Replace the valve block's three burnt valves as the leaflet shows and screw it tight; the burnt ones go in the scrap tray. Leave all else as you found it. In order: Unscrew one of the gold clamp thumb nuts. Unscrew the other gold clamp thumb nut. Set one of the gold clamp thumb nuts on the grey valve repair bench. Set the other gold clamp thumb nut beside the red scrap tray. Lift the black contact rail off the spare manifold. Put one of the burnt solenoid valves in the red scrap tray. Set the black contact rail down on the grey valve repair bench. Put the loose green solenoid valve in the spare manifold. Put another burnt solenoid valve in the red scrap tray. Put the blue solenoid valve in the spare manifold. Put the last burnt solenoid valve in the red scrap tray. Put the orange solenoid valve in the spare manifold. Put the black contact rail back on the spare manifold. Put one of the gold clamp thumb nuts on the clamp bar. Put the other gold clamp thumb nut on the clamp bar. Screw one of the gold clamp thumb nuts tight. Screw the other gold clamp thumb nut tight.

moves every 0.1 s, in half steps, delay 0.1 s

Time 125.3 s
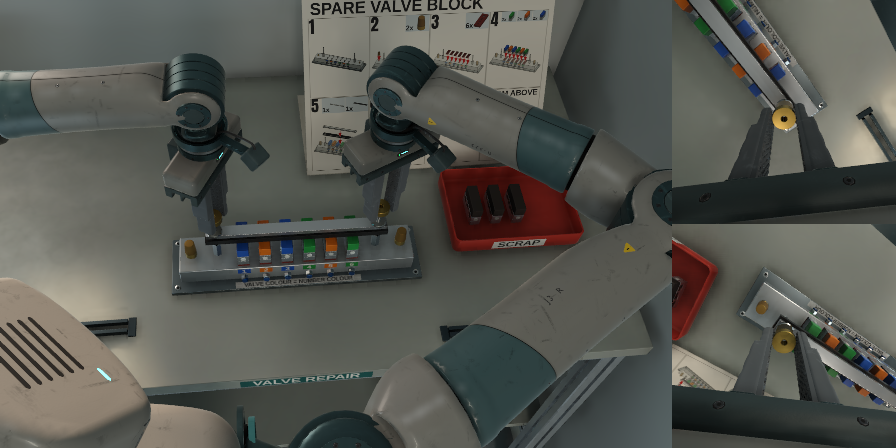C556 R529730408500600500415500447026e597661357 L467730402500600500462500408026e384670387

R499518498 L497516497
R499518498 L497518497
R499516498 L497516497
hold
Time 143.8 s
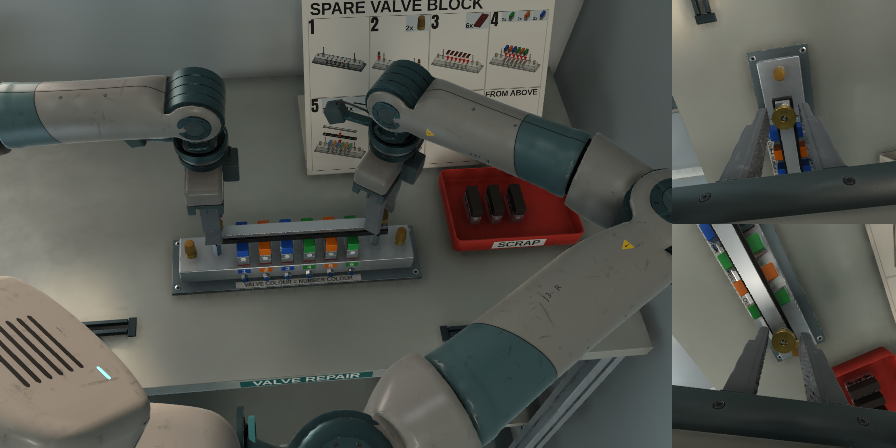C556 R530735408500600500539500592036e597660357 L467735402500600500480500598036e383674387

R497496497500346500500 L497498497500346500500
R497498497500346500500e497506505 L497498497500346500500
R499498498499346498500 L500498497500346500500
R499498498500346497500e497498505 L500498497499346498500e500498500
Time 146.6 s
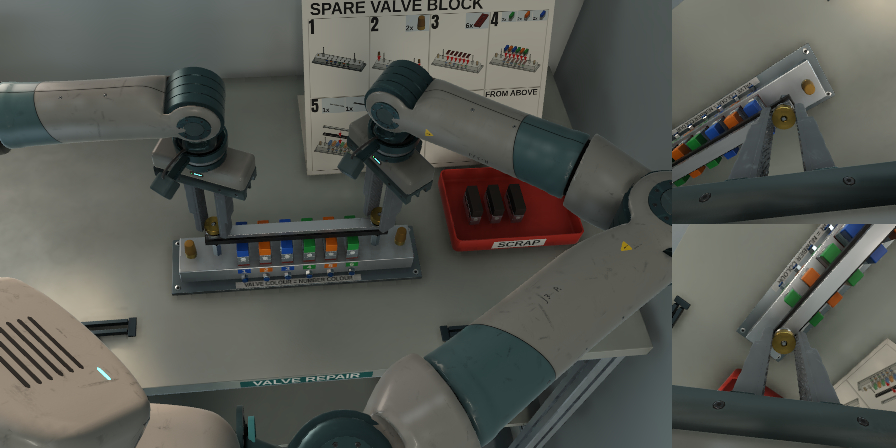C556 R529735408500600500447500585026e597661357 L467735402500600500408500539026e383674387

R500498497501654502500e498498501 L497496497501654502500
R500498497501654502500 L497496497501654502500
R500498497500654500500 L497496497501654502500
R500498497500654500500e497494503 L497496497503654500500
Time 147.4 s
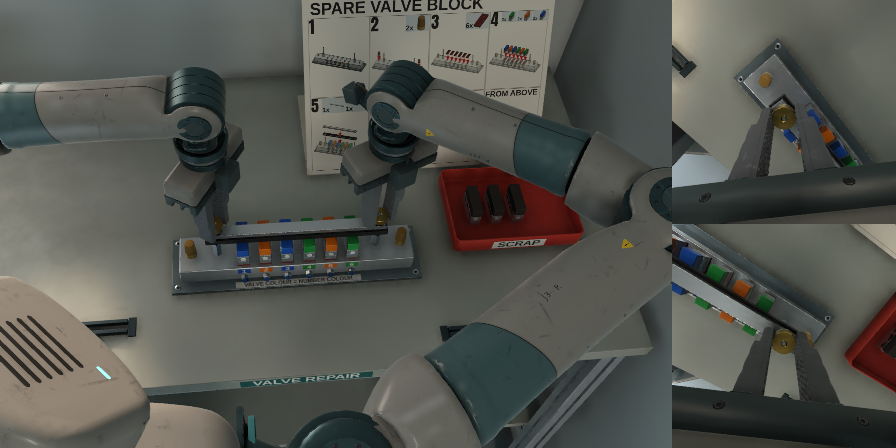C556 R529736408500600500592500540026e597660357 L467735402500600500551500586026e383674387

R499498496500654500500 L497496497500656500500
R499498496501654502500 L497496497502654499500
R499498496501654502500 L497496497502654499500
R499498496501654502500e498496501 L497496497502654499500e500498500
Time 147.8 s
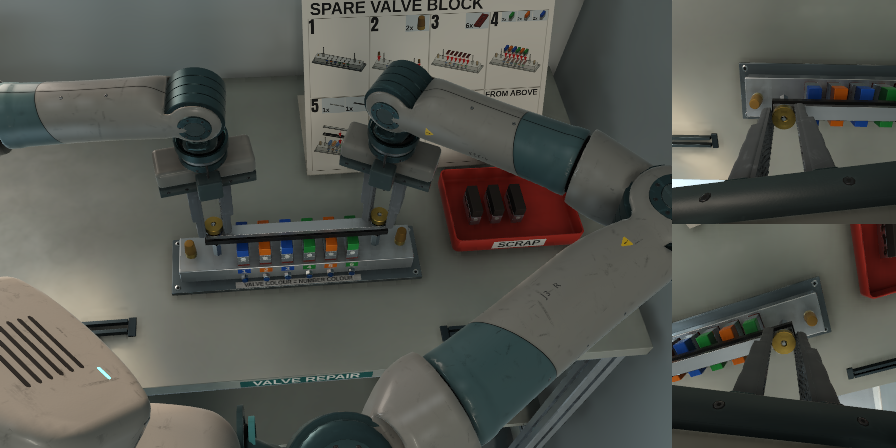C556 R529736408501600500590500457026e596659357 L467735402500600500599500517026e383674387

R499498496500654503500 L499496498502654499500
R497498497500654503500 L499496498502654499500
R497498497501654502500e497496503 L499496498500654500500
R497498497500648500500 L499496498500648500500
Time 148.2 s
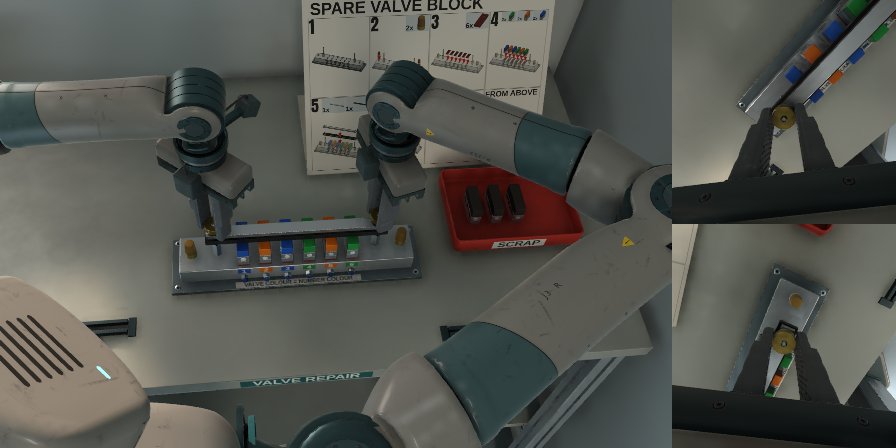C556 R530736408500600500527500404026e596659356 L467735402500600500577500436026e383674387

R497498497500610500500 L499496498502610499500
R497498497500564500500 L499496498502564499500
hold
hold
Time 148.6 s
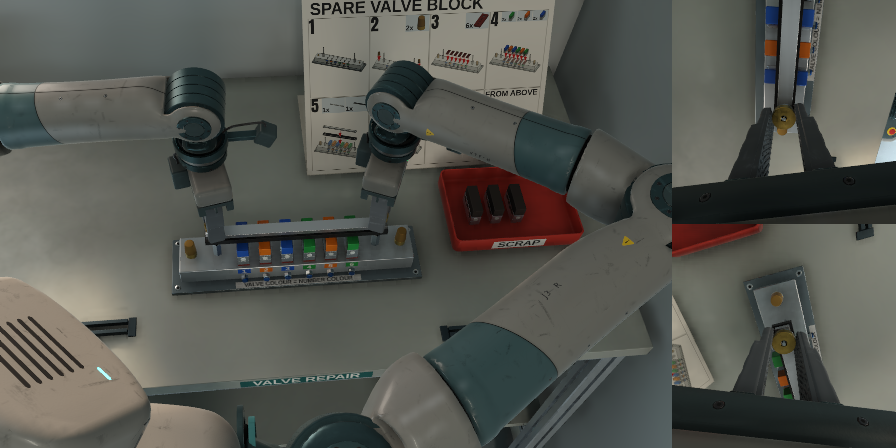C556 R530736408500600500470500405026e596658356 L467735402500600500530500404026e383674387

hold
hold
R497498497500454500510 L500496497500454500510e501496502
R497498497500406500500 L500496497500406500500
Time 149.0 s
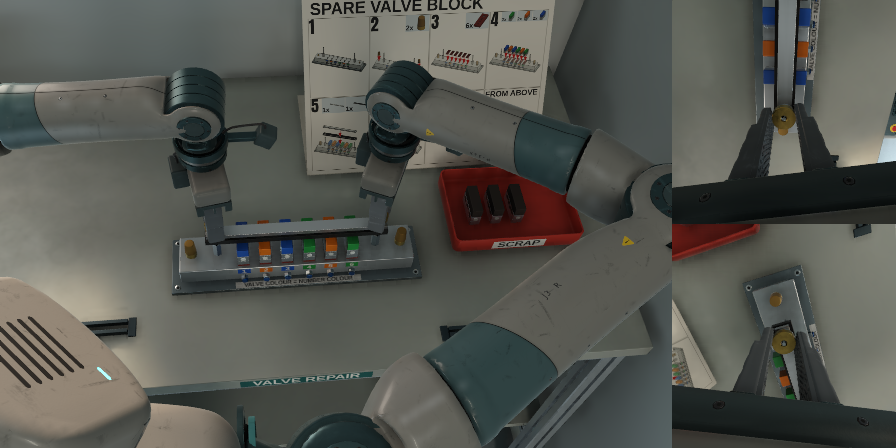C556 R530736408500600500469500405026e596658357 L467735402500600500529500404031e383674387

R499498498500366500500e498500501 L497498497500366500500
R499498498500352500500 L497498497500352500500
R499498498502348499500 L497498497500348500500e500502500
R499496498502348499500 L497496497500348500500
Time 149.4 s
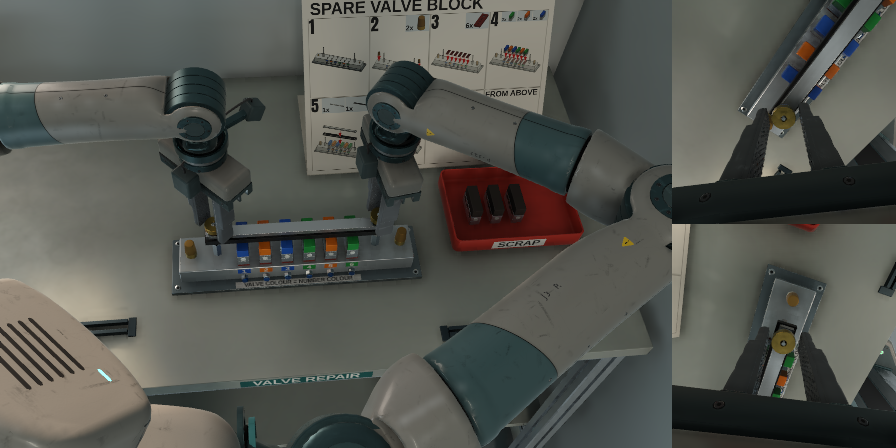C556 R529736408500600500537500407036e596658356 L467735402500600500583500445036e383674387

R499498498502348499500 L497498497500348500500
R499498498500348500500 L499500498500348500500e501500502
R499498498500348500500 L499500498500348500500
R499496498500348500500e498500501 L499498498500348500500
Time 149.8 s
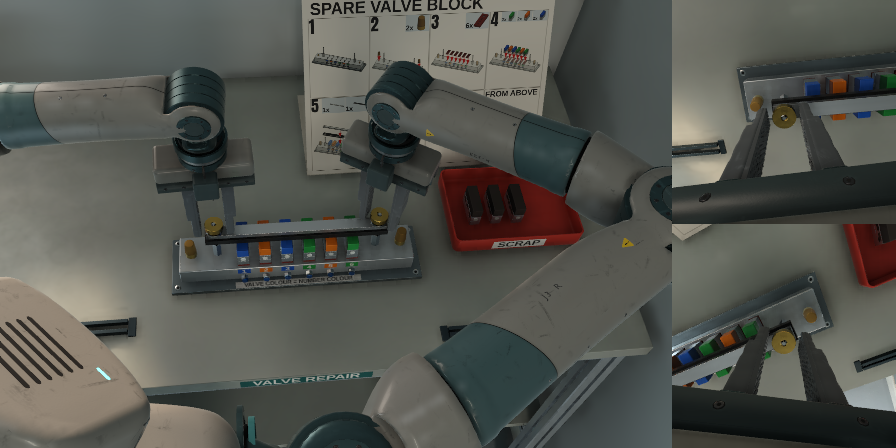C556 R529736408500600500594500466036e596659357 L467735402500600500597500526036e383674387

R499498496502348499500 L497498497500348500500
R497496497502348499500 L497498497500346500500e501498502
R497498497502346499500 L499496498500346500500
R499498498500346500500 L499498498500346500500
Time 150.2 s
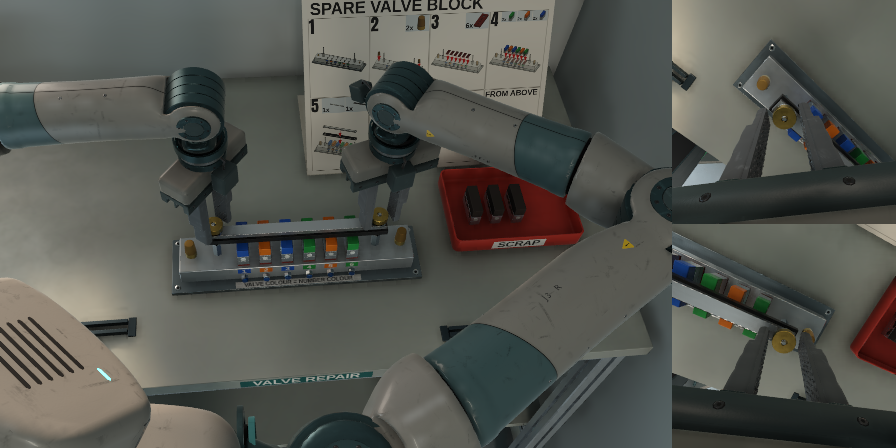C556 R529736408500600500588500548036e597660356 L467735402500600500544500590036e383674387

R500500497499346498500 L500498497500348500500
R499498498499348498500 L500498497500348500500e501502502
R499496498502348499500e497502503 L499498498500348500500
R497496497500348500500 L497498497500348500500
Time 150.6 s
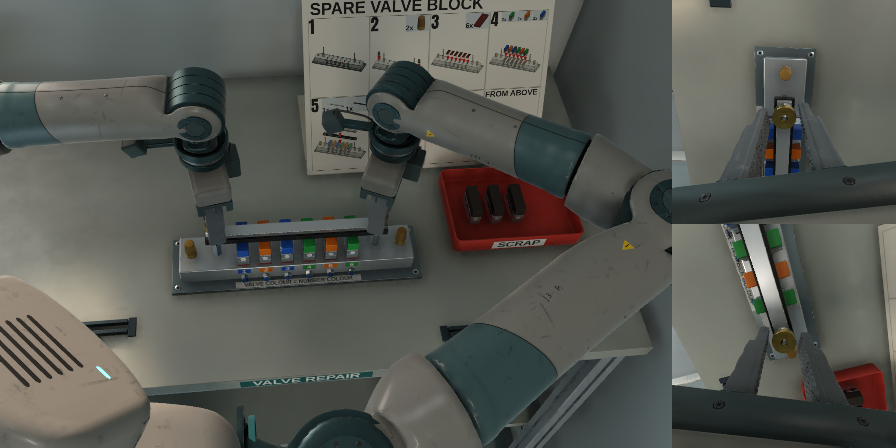C556 R530736408500600500521500598036e597661357 L467735402500600500461500592036e383674387

R497496497500348500500 L497498497500348500500e502498499
R497498497500348500500 L497498497500348500500
R499498498502348499500 L499498498500348500500
R499498498502348499500e497502503 L499500498500346497500
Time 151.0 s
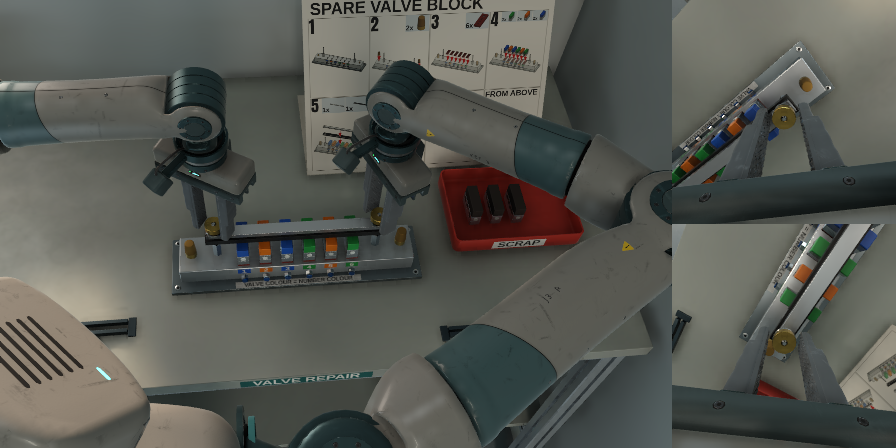C556 R529736408500600500441500581036e597661357 L467735402500600500405500532036e384673387

R499498498502346499500 L499498498500346497500e500502500
R499496498500346497500 L497498497500348497500
R497496497499348498500 L497496497500348500500
R497498497499348498500 L499498496500348500500
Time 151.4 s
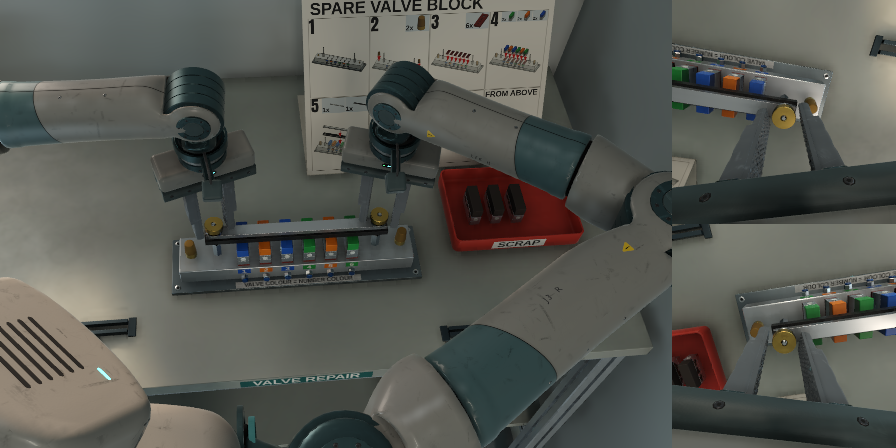C556 R529736408500600501400500508036e597661356 L467735402500600500413501450036e383673387

R499498498500350500500 L500498497500348500500e502496499
R499498498502380499500 L499498498500380500500
R500498497502426499500
L497498497499468498500
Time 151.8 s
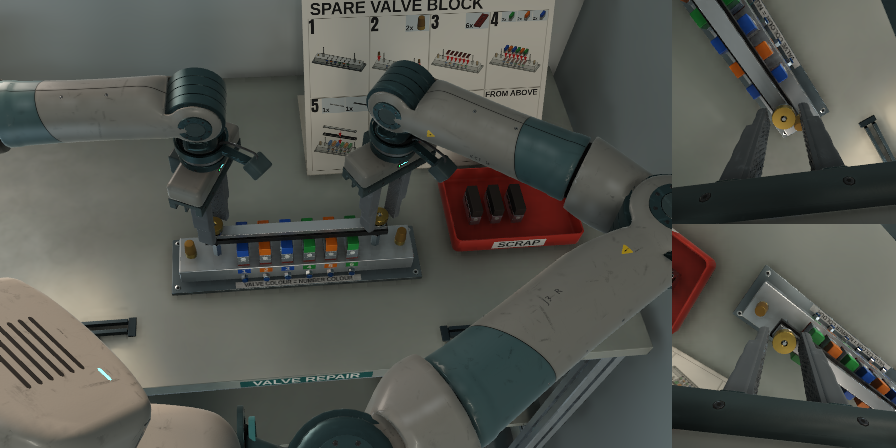C556 R529736408500600500423500437036e597663357 L467735402500600500473500404036e384673387

hold
hold
hold
R499498498500548500481e498492501 L499498498503548500481
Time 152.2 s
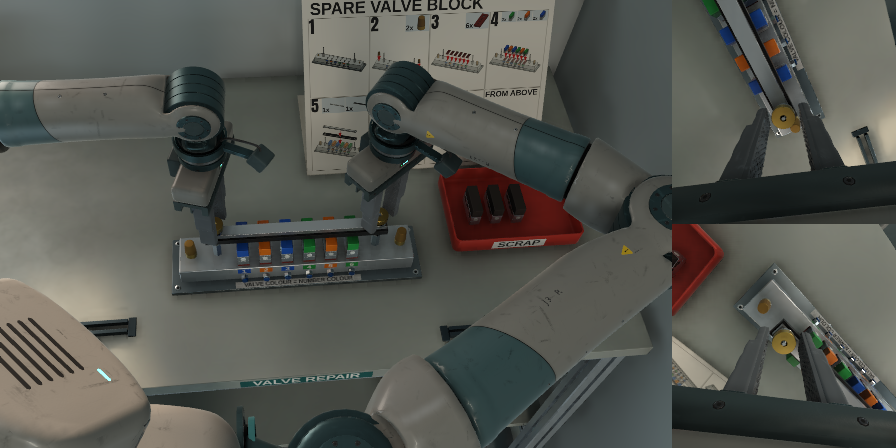C556 R530736408500600500428500430036e597663357 L467735402500600500481500402036e383673387

R497498497500596500500 L499498498503596500500
R497498497500634500500 L497498497501634502500
R499498498500648500500 L497498497500648500500
R499498498500652500500e497498505 L497498497500652500500
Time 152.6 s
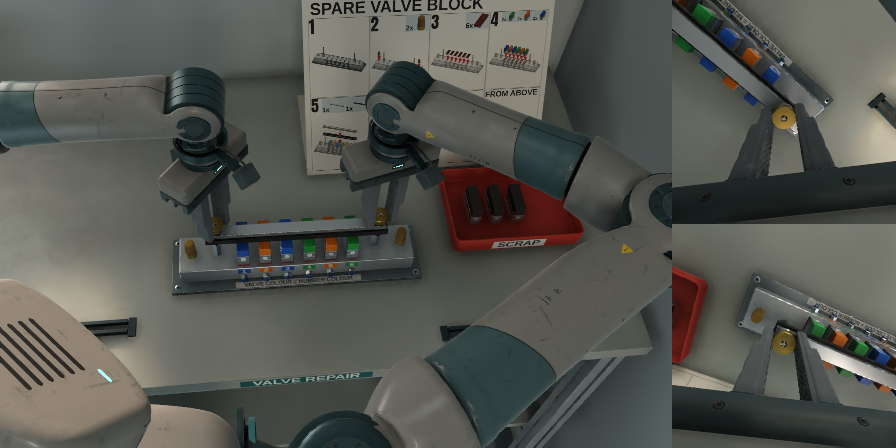C556 R529736408500600500404500473026e597662357 L467735402500600500437500423026e383673387

R499496498500652500500 L497498497500652500500
R499496498500652500500e498490501 L497498497501652502500
R499496498501652502500 L497498497501652502500e503498500
R499496498501654502500 L497498497501654502500
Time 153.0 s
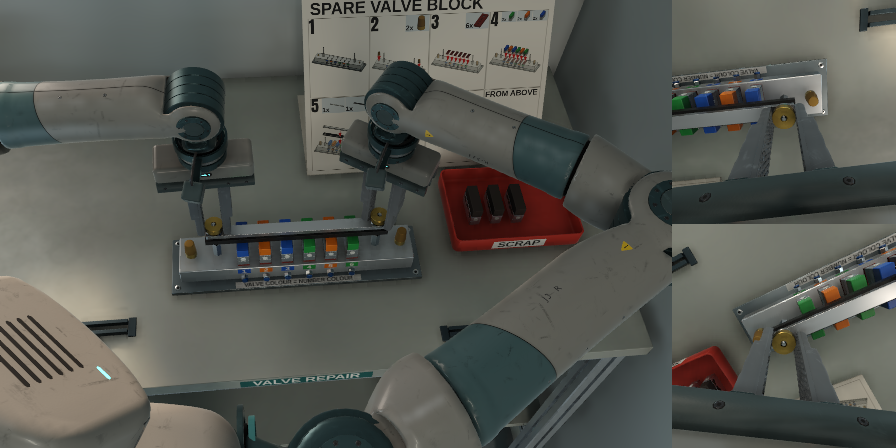C556 R529736408500600500416500554026e597662357 L467735402500600500400500496026e383673387

R499496498501654502500 L497498497501654502500
R500496497501654502500 L497498497501654502500
R500496497501654502500e500500500 L497498497501652502500
R500496497501654502500 L497498497501652502500
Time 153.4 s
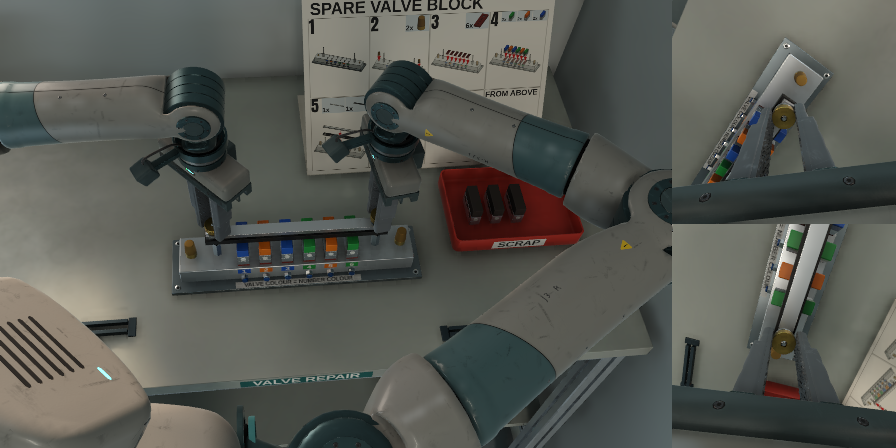C556 R529736408500600500485500599026e597661357 L467735402501600500432500573026e383674387

R500496497500652500500e498492501 L497498497501652502500
R500496497500652500500 L497498497501654502500
R500496497500652500500 L497498497503654500500e500496500
R500496497500654500500 L497498497503654500500
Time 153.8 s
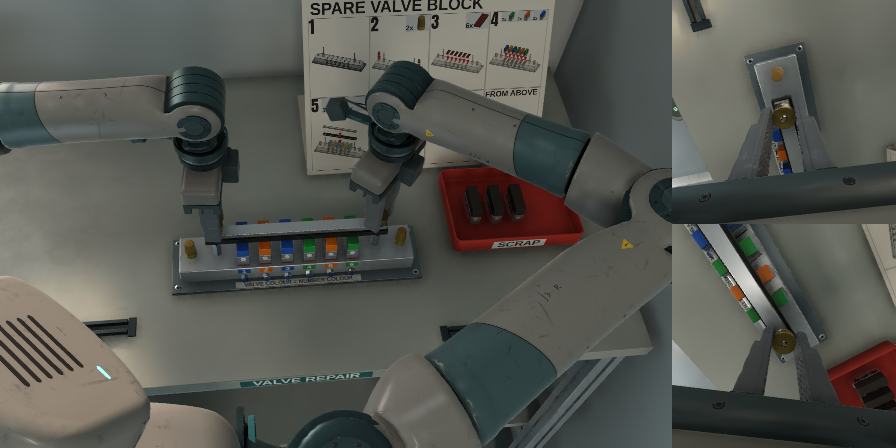C556 R529736408500600500564500577026e597660357 L467735402500600500509500600026e383674387

R500496497500654500500e497494503 L497498497503654500500
R499496496500654500500 L497496497501654502500
R499496496500654500500 L497496497500656500500
R499496496500654500500e498494501 L499496496500656500500
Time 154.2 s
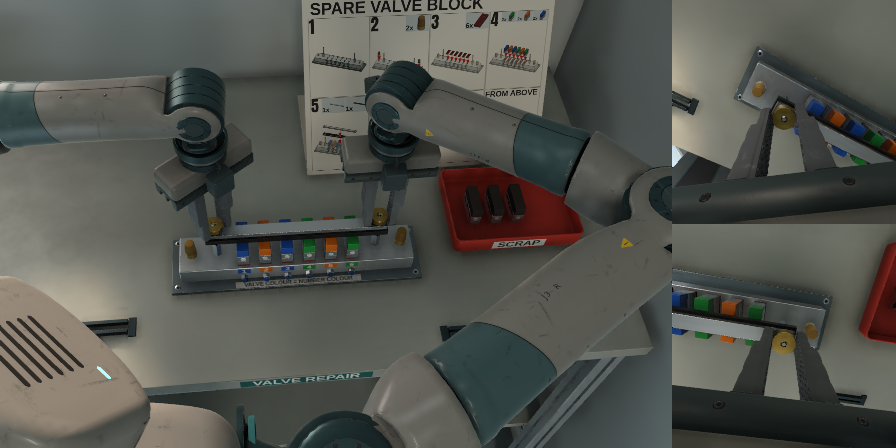C556 R529736408500600500600500503026e596660357 L467735402500600501580500560027e383673387

R499496496500654500500 L499498496500656500500
R499496496500654500500 L497498497500654500500e503498500
R499496496501656502500 L497498497500656500500
R497496497501656502500e497494503 L499498498500654500500
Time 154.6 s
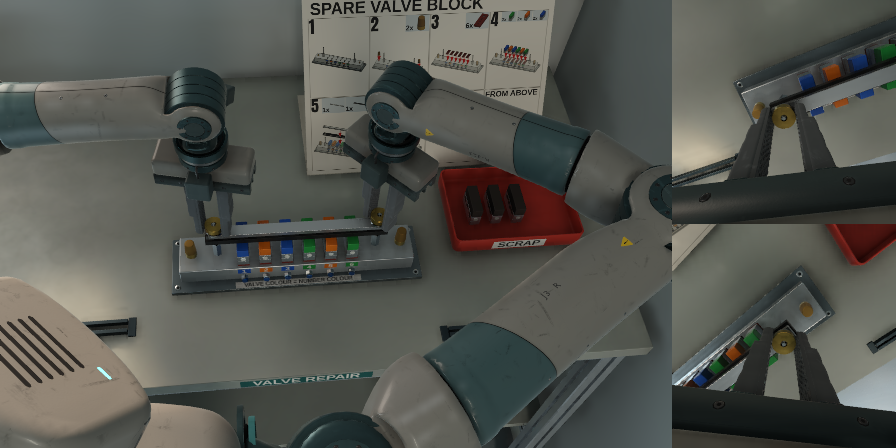C556 R530736408501600500568500427026e596659357 L467735402500600500598500479027e383674387

R497496497501656502500 L499498498500656500500
R497496497500654500500 L499498498502652499500
R497496497500622500500e497494503 L497498497502622499500
R497496497500576500500 L497498497500576500500
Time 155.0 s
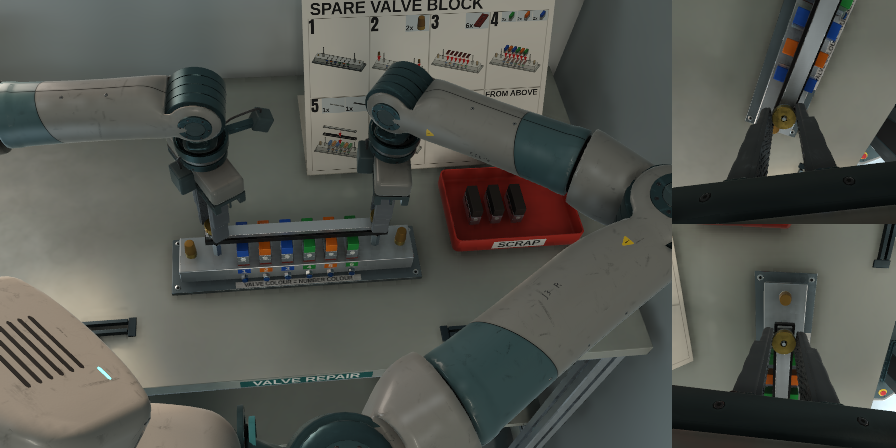C556 R529736408500600500491500400027e596658357 L467735402500600500549500413027e383673387

hold
hold
hold
hold
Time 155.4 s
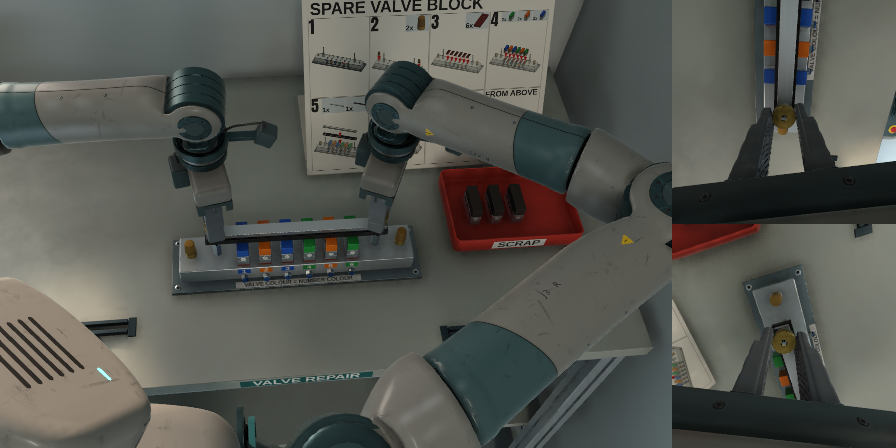C556 R529736408500600500469500405026e596658357 L467735402500600500529500404026e383674387

R500496497500502500537 L500498497502504499537
hold
hold
hold
R497496500 L497496500500500500500
